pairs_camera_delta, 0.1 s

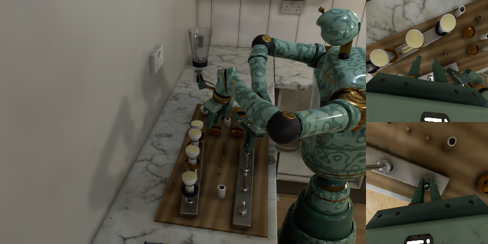R 266 103 1499, -15 88 44, -39 -46 80, 15. L 111 5 1368, -19 72 67, 72 -36 60, 30. Base. Camera 1821, -1 -86 -51

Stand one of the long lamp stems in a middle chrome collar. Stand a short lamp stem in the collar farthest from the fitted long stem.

R: position x=+0 y=+0 z=+0 rotation rx=+0.0 ry=+0.0 rz=+0.1 grip=+15 | L: position x=+0 y=+0 z=+0 | base forward=+0 left=+0 turn_left=+0.0
